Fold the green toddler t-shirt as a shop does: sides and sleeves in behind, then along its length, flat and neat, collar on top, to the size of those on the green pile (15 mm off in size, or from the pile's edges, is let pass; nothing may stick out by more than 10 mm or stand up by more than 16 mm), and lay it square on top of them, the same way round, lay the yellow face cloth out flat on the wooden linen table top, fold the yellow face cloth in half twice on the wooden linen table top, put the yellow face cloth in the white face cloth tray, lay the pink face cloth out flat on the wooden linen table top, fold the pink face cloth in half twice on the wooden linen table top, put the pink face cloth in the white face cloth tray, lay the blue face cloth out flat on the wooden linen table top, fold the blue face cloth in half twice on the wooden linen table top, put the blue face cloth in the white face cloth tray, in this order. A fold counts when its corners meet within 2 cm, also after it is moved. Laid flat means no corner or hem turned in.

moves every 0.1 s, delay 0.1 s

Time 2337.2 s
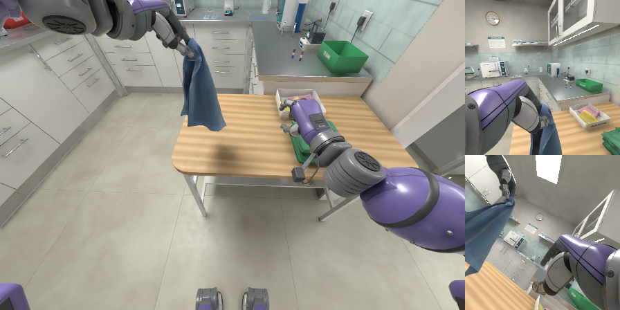C551 R530568339481562576485421560021t515522625i515572626m507543574r490540566e607566246 L469532356557578526501531405000t516460623i516444624m506455563r490457556e393486267 E500552

hold
hold
hold
hold
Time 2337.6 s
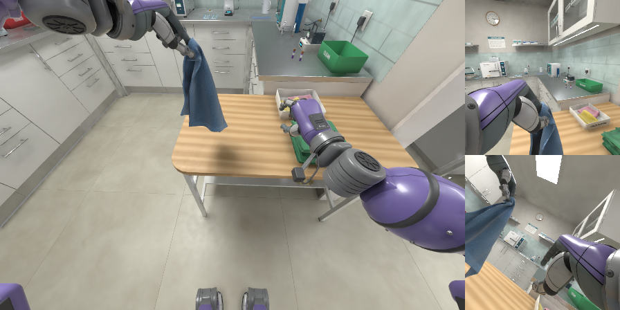C551 R530568339481562576485421560021t515522625i515572626m507543574r490540566e607566246 L469532356557578526501531405000t516460623i516444624m506455563r490457556e393486267 E500552

hold
hold
hold
hold
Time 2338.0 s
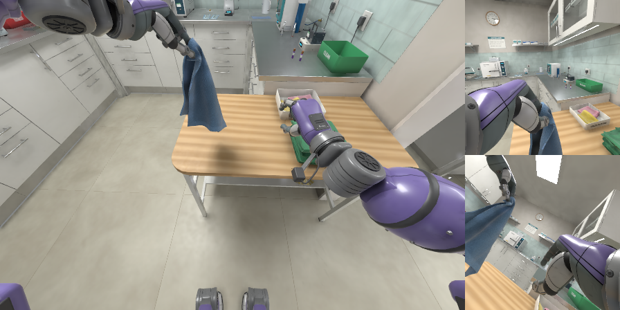C551 R530568339481562576485421560021t515522625i515572626m507543574r490540566e607566246 L469532356557578526501531405000t516460623i516444624m506455563r490457556e393486267 E500552

hold
hold
hold
hold
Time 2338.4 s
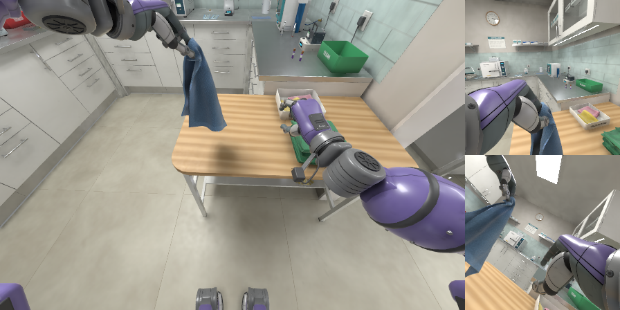C551 R530568339481562576485421560021t515522625i515572626m507543574r490540566e607566246 L469532356557578526501531405000t516460623i516444624m506455563r490457556e393486267 E500552

hold
hold
hold
hold
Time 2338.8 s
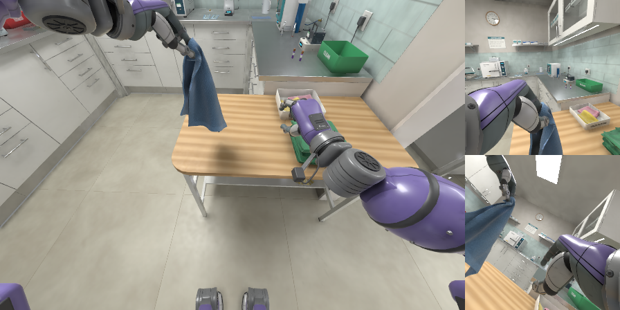C551 R530568339481562576485421560021t515522625i515572626m507543574r490540566e607566246 L469532356557578526501531405000t516460623i516444624m506455563r490457556e393486267 E500552

hold
hold
R499499501
R498498502501498501500
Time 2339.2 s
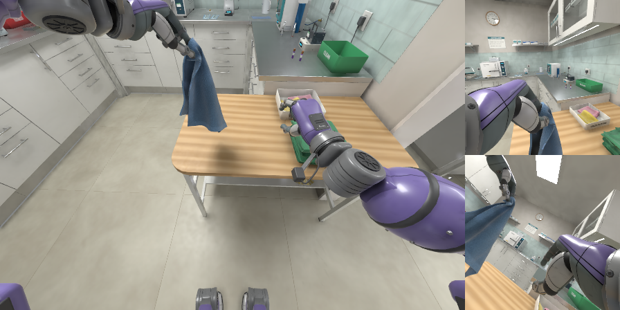C551 R530568339481562576485421560021t515522625i515572626m507543574r490540566e607566246 L469532356557578526501531405000t516460623i516444624m506455563r490457556e393486267 E500552

R495495505503496503500
R491491507504494505500e499500505
R487487509505491507500e498499508
R483485511506487508500e498498510
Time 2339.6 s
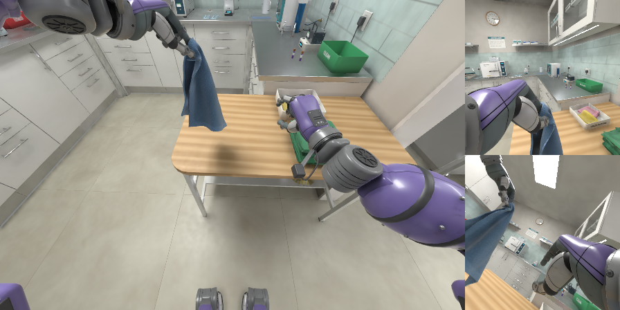C551 R527565341473557577485418556021t515522625i515572626m507543574r490540566e606566247 L469532356557578526501531405000t516460623i516444624m506455563r490457556e393486267 E500552

R480485511506484508500e496499511
R478485509505481508500e495499513
R477486507503479508500e495498514
R476491505501477506500e494497516
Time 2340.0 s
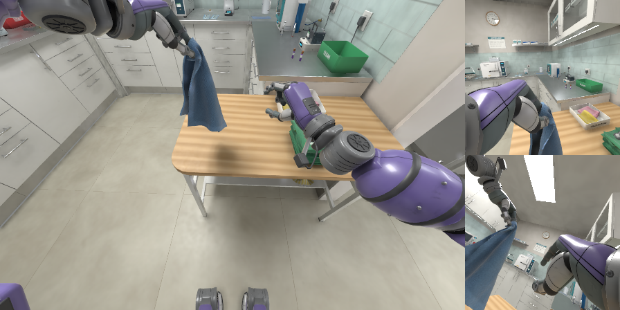C551 R518558345449547572483413545021t515522625i515572626m507543574r490540566e605566252 L469532356557578526501531405000t516460623i516444624m506455563r490457556e393486267 E500552

R477496502498475503500e494496518
R480502500494473500500
R485508498489474497500
R489512496486475494500e493491519
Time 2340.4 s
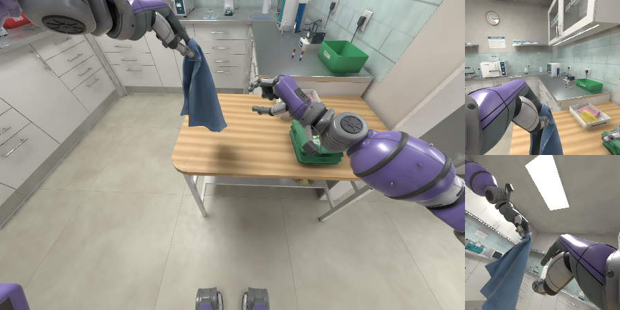C551 R508557345426548547470414542021t515522625i515572626m507543574r490540566e602565259 L469532356557578526501531405000t516460623i516444624m506455563r490457556e393486267 E500552

R495518495483478490500e493491519
R502523495480480487500e492492518
R509525496478484485500e494490518
R515522497477488484500e494489517
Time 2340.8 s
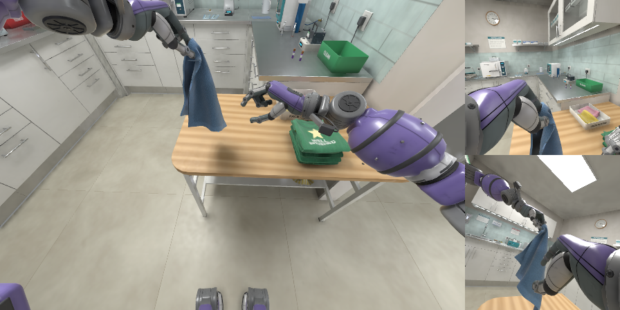C551 R508567342427568506443435550021t515522625i515572626m507543574r490540566e599560269 L469532356558578526501531405000t516460623i516444624m506455563r490457556e393486267 E500552

R518521496476491483500e494489516
R521517497478494483500e494488514
R522515497480496484500e495489512
R521512497482498485500e495491511
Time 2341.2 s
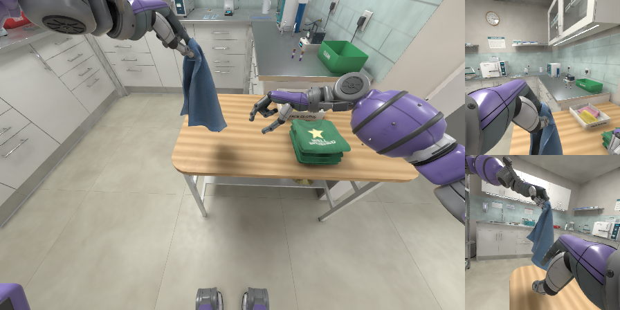C551 R516575339443579479428464559021t515522625i515572626m507543574r490540566e597557273 L469532356557578526501531405000t516460623i516444624m506455563r490457556e393486267 E500552

R518509498485500487500e496493509
R515505499489501490500e497494507
R510504499492500493500
R505502499496500496500
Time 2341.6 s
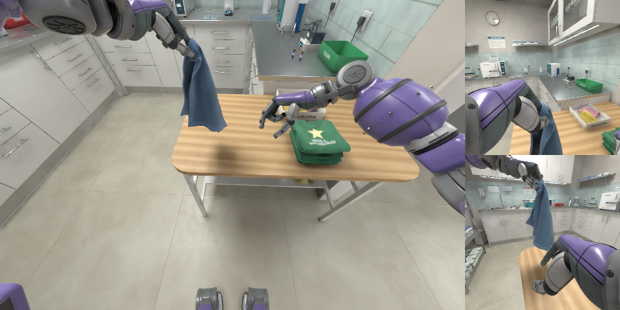C551 R523578338456582462424488563021t515522625i515572626m507543574r490540566e595554277 L469532356557578526501531405000t516460623i516444624m506455563r490457556e393486267 E500552

hold
hold
hold
Le499503501
L501500500e494512503
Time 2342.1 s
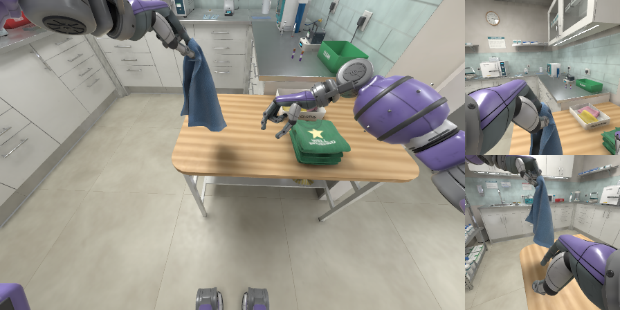C551 R524578338458582461423491564021t515522625i515572626m507543574r490540566e595553277 L469532356557578526501531405000t516460623i516444624m506455563r490457556e393486267 E500552

Le489522505
Le487526505
Le488527505
Le490528506
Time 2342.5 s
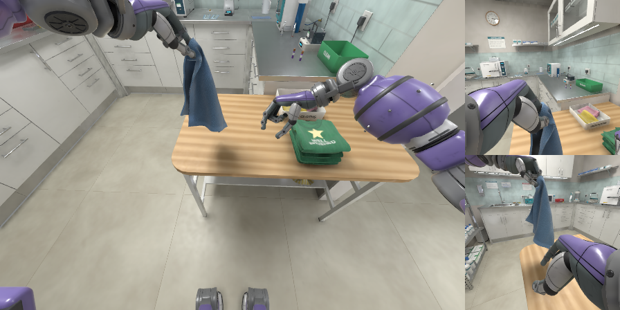C551 R524578338458582461423491564021t515522625i515572626m507543574r490540566e595553277 L470532356557578526501531405000t516460623i516444624m506455563r490457556e389493269 E500552

Le492527506
Le494526506
Le495526506
Le496527506
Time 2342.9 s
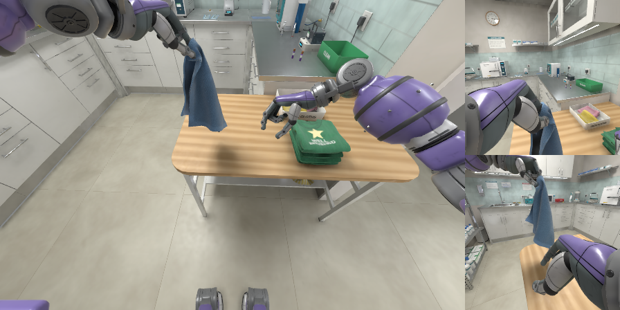C551 R524578338458582461423491564021t515522625i515572626m507543574r490540566e595553277 L470532356557578526501531405000t516460623i516444624m506455563r490457556e385506271 E500552

Le498524506
Le498524506
Re500500499 Le500524506
L500500500500502500500e500519504
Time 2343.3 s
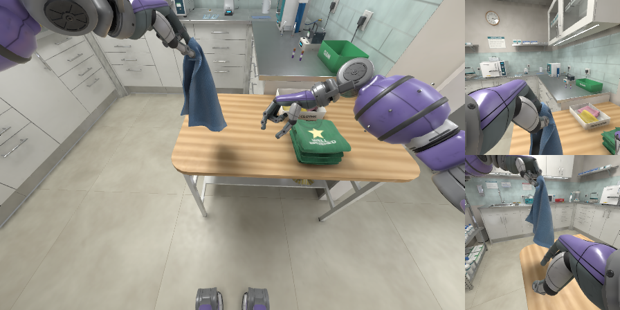C551 R524578338458582461423491564021t515522625i515572626m507543574r490540566e595553277 L470532356557578526501531405000t516460623i516444624m506455563r490457556e384514273 E500552

L500500499500504501500e499511501
L501500498500507501500e499502499
L501498497501508501500
L500499497500509501500
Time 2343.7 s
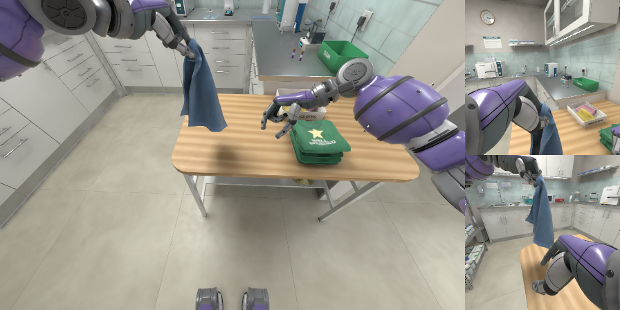C551 R524578338458582461423491564021t515522625i515572626m507543574r490540566e595554277 L470532356558578523496531405000t516460623i516444624m506455563r490457556e384519274 E500552

L500500497500509501500
L501499497500510501500
L501499497500511501500
L501499496500512502500
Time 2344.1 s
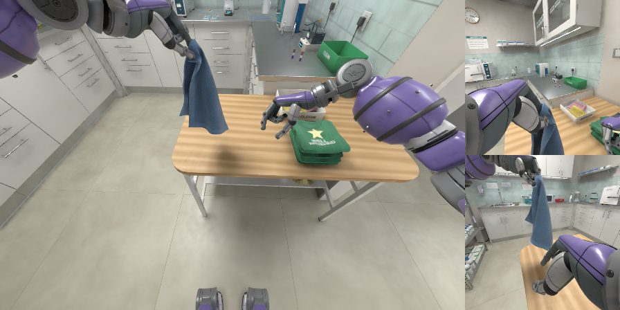C551 R524579338458582461423491564021t515522625i515572626m507543574r490540566e595554277 L470532354559579514481531407000t516460623i516444624m506455563r490457556e384520274 E500552

L501500496500513502500
L501500496500513502500
L500500496500513502500
L501499496500514502500
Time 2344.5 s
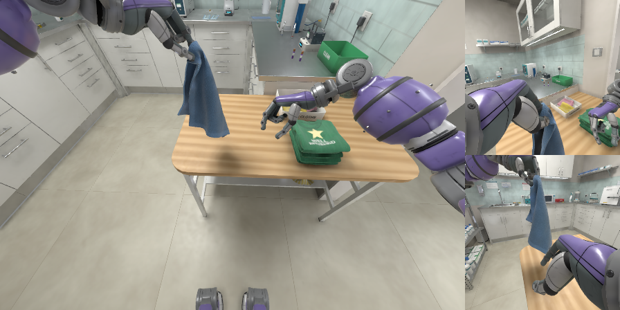C551 R524579338458582461423491564021t515522625i515572626m507543574r490540566e595554277 L470532352559581504464530412000t517460623i516444624m506455563r490457556e385521275 E500552

L501499496500515502500
L502500495500515502500
L501499495500515502500
L502499494500516502500
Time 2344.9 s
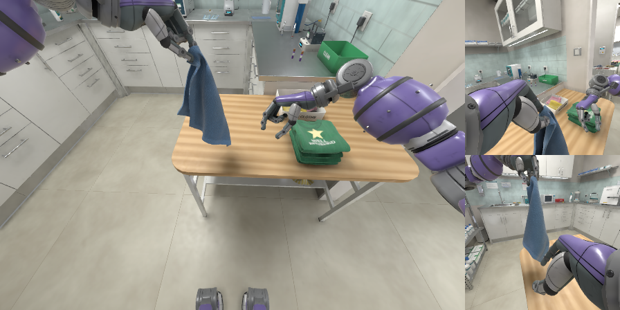C551 R524579338458582461423491564021t515522625i515572626m507543574r490540566e595554277 L470532350556582494448529419000t517460623i516444624m506455563r490457556e387523278 E500552

L502499495500516502500
L502500495500516503500
L502500495500516503500e514497514
L502500494500517503500e515496514
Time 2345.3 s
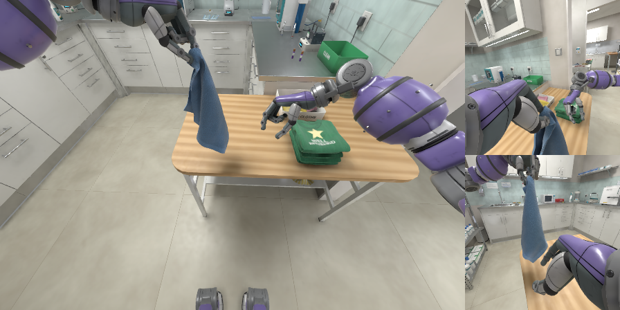C551 R524579338458582461423491564021t515522625i515572626m507543574r490540566e595554277 L471532347551584482431527433000t517460623i516444624m506455563r490457556e392524283 E500552

L502500494500517503500e516500513
L502499494500516502500
L502500495501516502500
L502500494502516501500
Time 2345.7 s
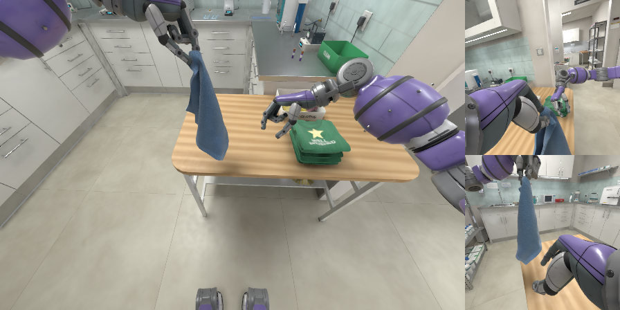C551 R524578338458582461423491564021t515522625i515572626m507543574r490540566e595554277 L471532344541586470415524454000t517461623i516445624m506455563r490457556e400523290 E500552

L502499494502517501500
L502500494502516502500
L502500494502516502500
L502500493502516501500
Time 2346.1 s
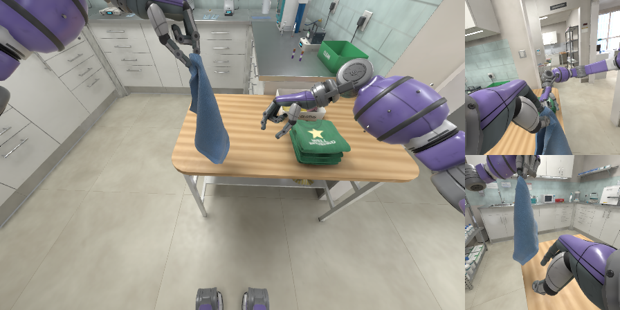C551 R524578338458582461423491564021t515522625i515572626m507543574r490540566e595554277 L472532342533587465407524472000t518461623i516445624m506455563r490457556e405523293 E500552

L502500494502516501500
L503500494502516501500
L503500494502515502500
L502500494502515502500e516492505
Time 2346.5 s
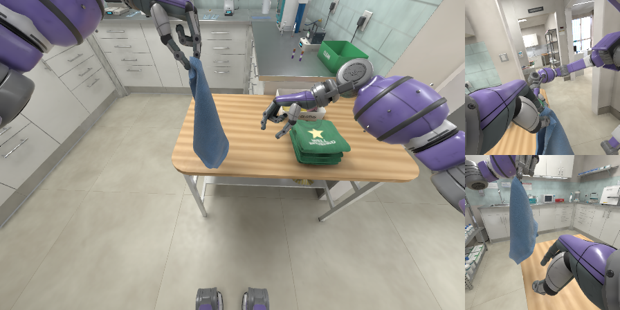C551 R524578338458582461423491564021t515522625i515572626m507543574r490540566e595554277 L472532339523589461403523495000t518461623i516445624m506455563r490457556e412522297 E500552

L502500494502514501500e514489505
L502499494502514501500
L502500494502514501500
L502500495501513502500
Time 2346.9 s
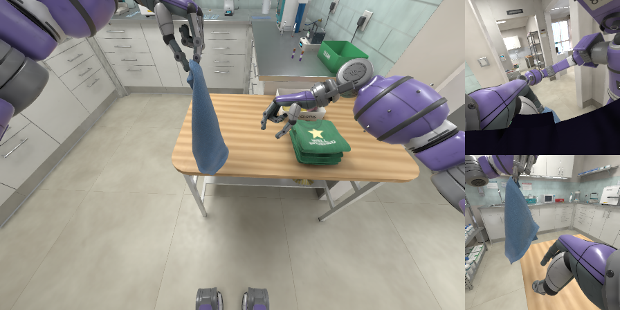C551 R524578338458582461423491564021t515522625i515572626m507543574r490540566e595554277 L473532337514591460403522515000t518461623i516445624m506455563r490457556e419518299 E500552

L502500495501512502500
L502500495501511501500
L501500495502511501500
L501501495502510501500e507488501
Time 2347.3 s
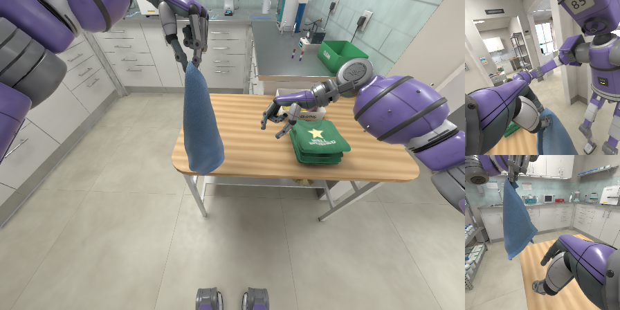C551 R524578338458582461423491564021t515522625i515572626m507543574r490540566e595553277 L473532335505591460407519532000t518461623i516445624m506455563r490457556e425517301 E500552

L502500496501509501500e506483498
L501500496501508500500e504482497
L501500497501508500500e507484498
L500499498501506500500
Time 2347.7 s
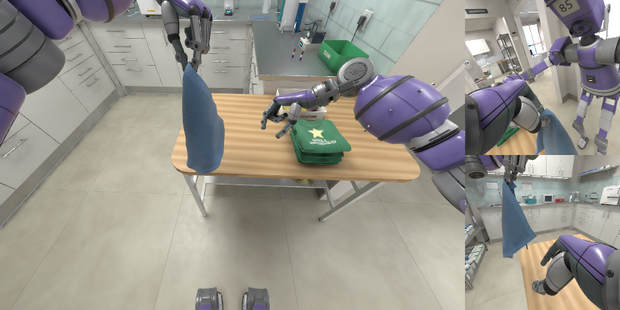C551 R524578338458582461423491564021t515522625i515572626m507543574r490540566e595553277 L473532333499592462413518546000t518461623i516445624m506455563r490457556e428509301 E500552

hold
R500499500
hold
hold
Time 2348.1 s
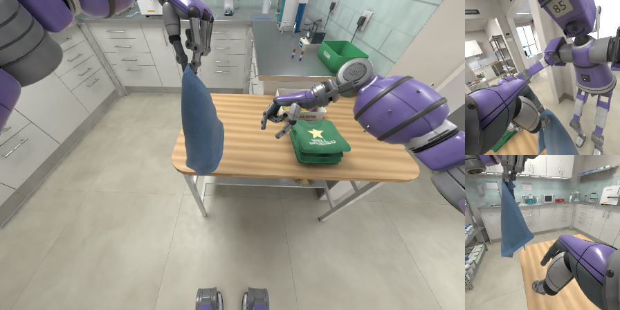C551 R524578338458582461423491564021t515522625i515572626m507543574r490540566e595553277 L473532332497593462415517549000t518461623i516445624m506455563r490457556e429509301 E500552

hold
hold
hold
hold
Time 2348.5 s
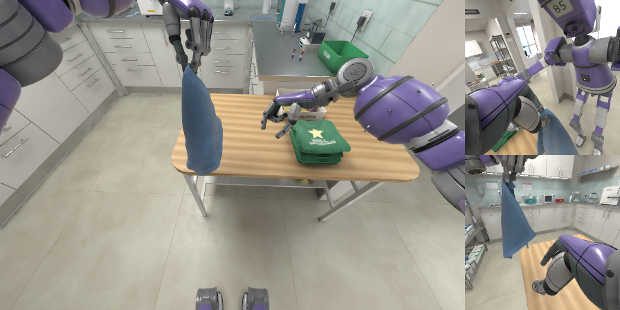C551 R524578338458582461423491564021t515522625i515572626m507543574r490540566e595553277 L473532332497593462415517549000t518461623i516445624m506455563r490457556e429509301 E500552

hold
hold
hold
hold
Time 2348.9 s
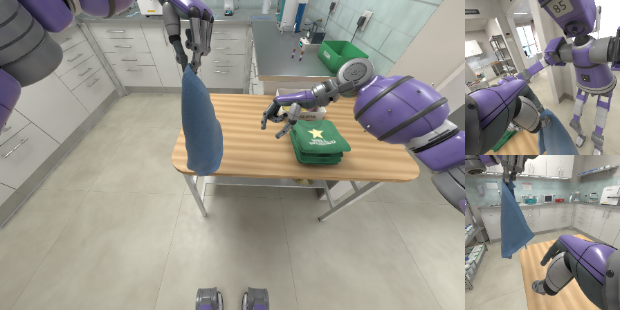C551 R524578338458582461423491564021t515522625i515572626m507543574r490540566e595553277 L473532332497593462415517549000t518461623i516445624m506455563r490457556e429509301 E500552

hold
hold
hold
hold
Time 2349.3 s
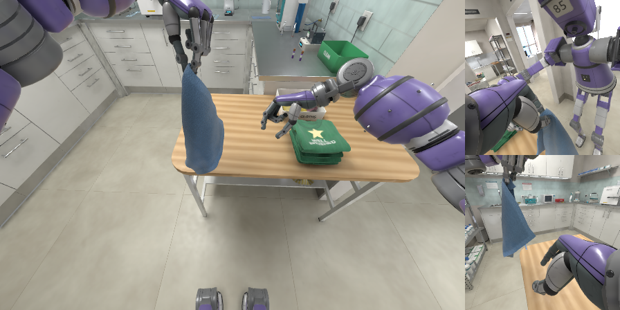C551 R524578338458582461423491564021t515522625i515572626m507543574r490540566e595553277 L473532332497593462415517549000t518461623i516445624m506455563r490457556e429509301 E500552

hold
hold
hold
hold
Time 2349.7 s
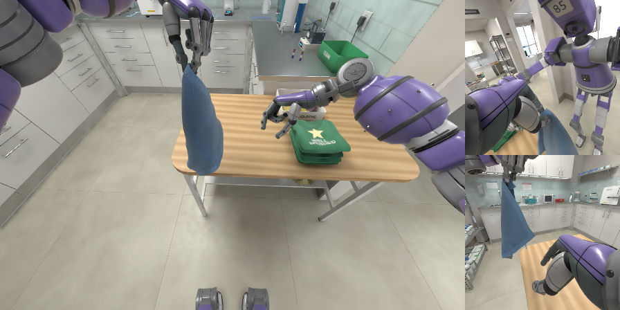C551 R524578338458582461423491564021t515522625i515572626m507543574r490540566e595553277 L473532332497593462415517549000t518461623i516445624m506455563r490457556e429509301 E500552

hold
hold
hold
hold
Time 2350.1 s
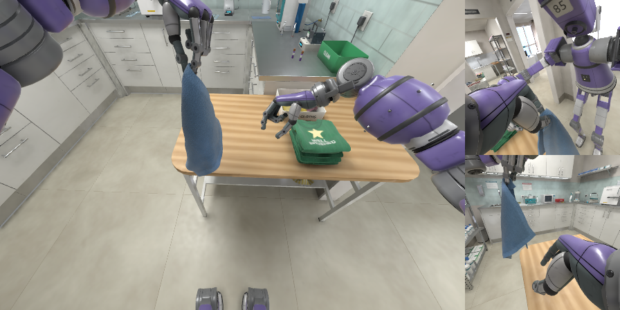C551 R524578338458582461423491564021t515522625i515572626m507543574r490540566e595553277 L473532332497593462415517549000t518461623i516445624m506455563r490457556e429509301 E500552

hold
hold
hold
hold
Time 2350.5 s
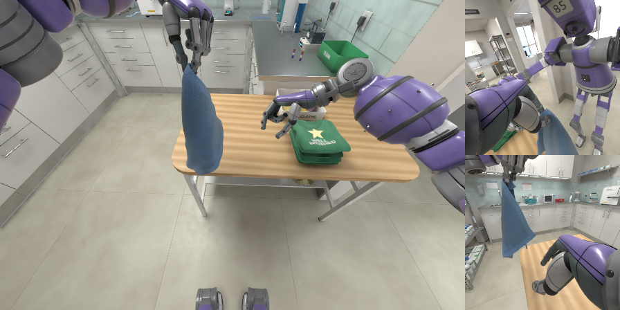C551 R524578338458582461423491564021t515522625i515572626m507543574r490540566e595553277 L473532332497593462415517549000t518461623i516445624m506455563r490457556e429509301 E500552

hold
hold
R496499503499499500500
R491499505499497500500
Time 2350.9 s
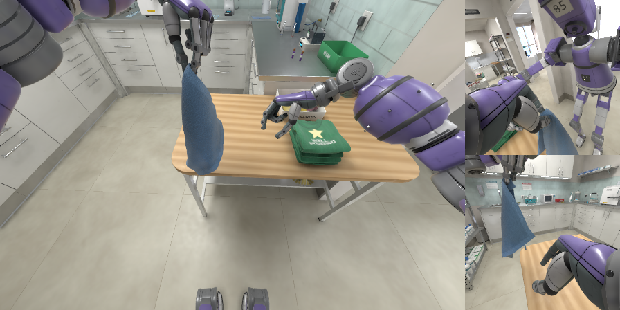C551 R524578338458582461423491564021t515522625i515572626m507543574r490540566e595553277 L473532332497593462415517549000t518461623i516445624m506455563r490457556e429509301 E500552

R486498508499496499500
R484498509499496499500
R482498511498496499500
R481498511498495499500
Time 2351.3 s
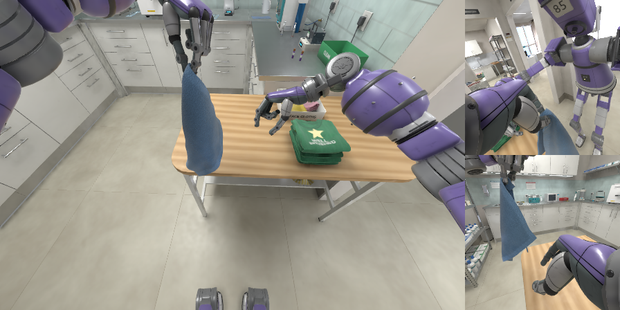C551 R518577341461581457420493559021t515522625i515572626m507543574r490540566e590553283 L473532332497593462415517549000t518461623i516445624m506455563r490457556e429509301 E500552

R479497512498494499500
R478497513498494499500
R478497514498495499500
R478498513498495499500i500499500
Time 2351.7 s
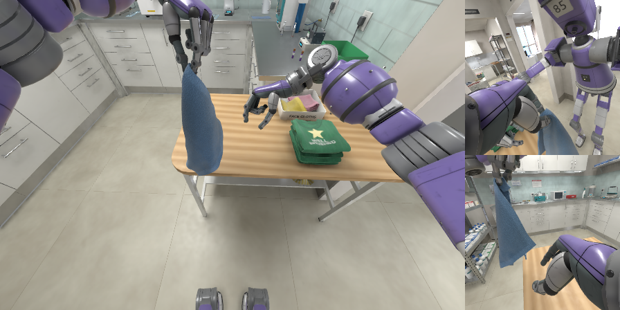C551 R510576346466580451415496553021t515522625i515572626m507543574r490540566e579551291 L473532332497593462415517549000t518461623i516445624m506455563r490457556e429509301 E500552

R478498512499494499500
R480497512499494499500
R481497511499495499500
R483498510498496499500
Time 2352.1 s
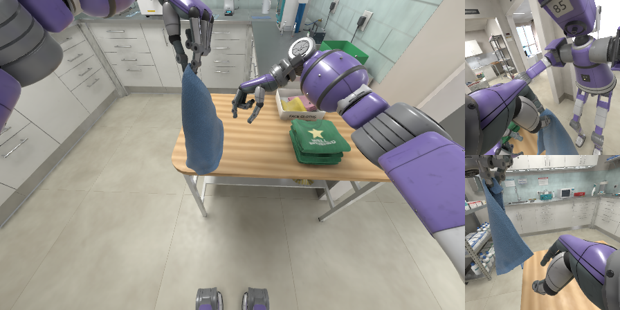C551 R502575351471579446411498546020t515522625i515571626m507543574r490540566e565547298 L473532332497593462415517549000t518461623i516445624m506455563r490457556e429509301 E500552

R486499509499497499500
R489498507499497499500
R493499504
hold
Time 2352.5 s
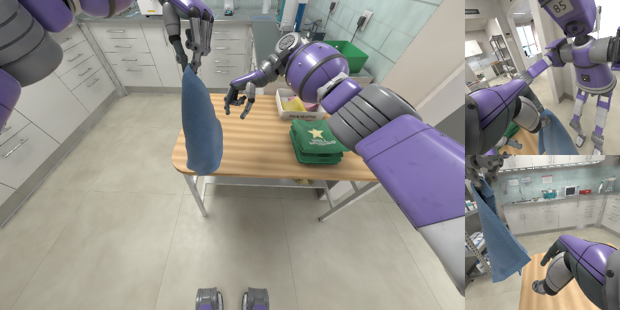C551 R496574354474578443409500542020t515522625i515571626m507543574r490540566e552542302 L473532332497593462415517549000t518461623i516445624m506455563r490457556e429509301 E500552

hold
hold
R500500500
hold
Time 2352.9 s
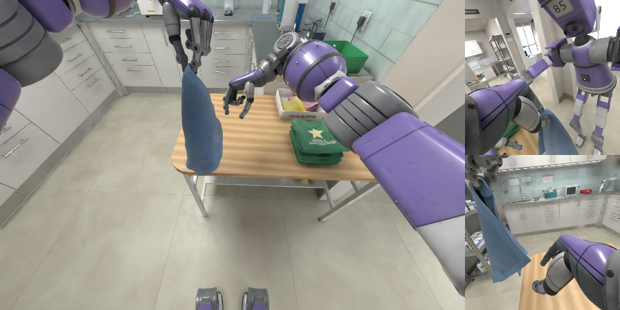C551 R496575354474578443409500542020t515522625i515571626m507543574r490540566e550541303 L473532332497593462415517549000t518461623i516445624m506455563r490457556e429509301 E500552

hold
hold
hold
R497496500499500501500t500501500
R494491499498500501500i500499500
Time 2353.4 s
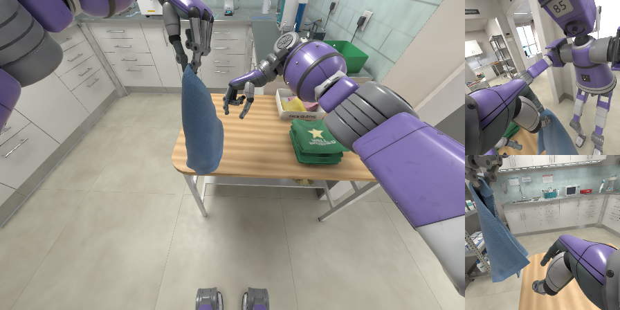C551 R496575354474578443409500542020t515522625i515571626m507543574r490540566e550541303 L473532332497593462415517549000t518461623i516445624m506455563r490457556e429509301 E500552

R491488498497500502500t500506499i500494499m500501499r500500499
R491488497496499502500t500502500i500498500m500501501r500500501
R490489497495499502500t500504499i500496499m499500500r500501500
R489490496494499502500t500499500i500501500m500500501r500500501
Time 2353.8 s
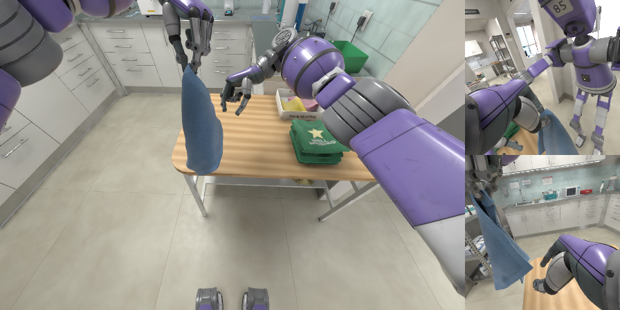C551 R492570353473575440409500541016t515525624i515568625m507544574r490540566e546538304 L473532332497593462415517549000t518461623i516445624m506455563r490457556e429509301 E500552

R490493495494500503500
R491495494495500503500
R492498492496500502500t500504500i500497500m500500499r500500499
R493501491497499501500t500501500i499500500m499500500r500500499
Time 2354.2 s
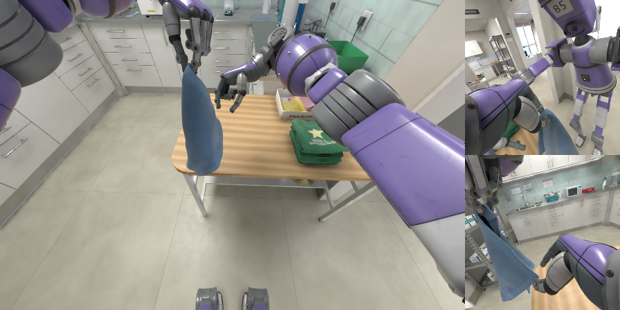C551 R489567351470570435409500541016t515525624i516569625m507544574r490540566e543537304 L473532332497593462415517549000t518461623i516445624m506455563r490457556e429509301 E500552

R494505490498500501500t500504499i500497499
R494508489t500498500i500501500m500500501
R496511489r500500501e516513497
R496512490e513511496
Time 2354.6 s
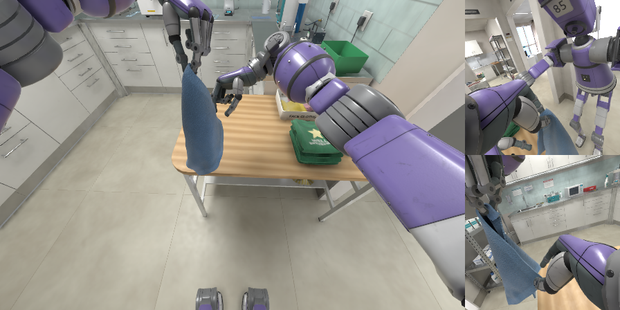C551 R486568347470567432409500541012t515528624i516567625m506543574r490540566e548543303 L473532332497593462415517549000t518461623i516445624m506455563r490457556e429509301 E500552

R497511491
R497511492
R499506495
R500503498
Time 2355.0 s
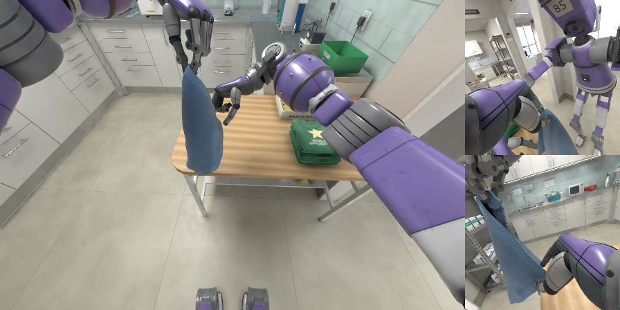C551 R484574343470567432409500541015t515525624i516568625m506543574r490540566e553548301 L473532332497593462415517549000t518461623i516445624m506455563r490457556e429509301 E500552

hold
hold
hold
Rt500505499i500495499m500500499r500500499
Rt500501500i500499500m499500500
